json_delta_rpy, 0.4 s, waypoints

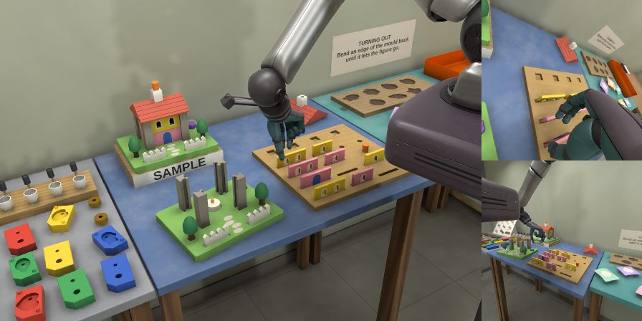R 471 44 112, -11 -7 -99, 51 -86 0, 36, tips 15 21 124, 23 72 126, 6 72 125, -10 40 66, -21 39 59. Base. Camera -181 748 671, 64 -56 -52, -67 -74 -4

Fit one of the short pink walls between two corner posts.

{"arm": {"position": {"x": -11.8, "y": -124.7, "z": -27.2}, "rotation": {"roll": -3.5, "pitch": 5.5, "yaw": 30.1}, "thumb": {"thumb_x": 0.0, "thumb_y": 0.1, "thumb_z": 0.0}, "index": {"index_x": 0.0, "index_y": 0.3, "index_z": 0.0}, "middle": {"middle_x": 0.0, "middle_y": 0.1, "middle_z": 0.0}, "ring": {"ring_x": 0.0, "ring_y": 0.1, "ring_z": 0.0}, "little": {"little_x": -0.1, "little_y": 0.4, "little_z": -0.4}}, "base": {"forward": 0.0, "left": -0.1, "turn_left": 0.0}}
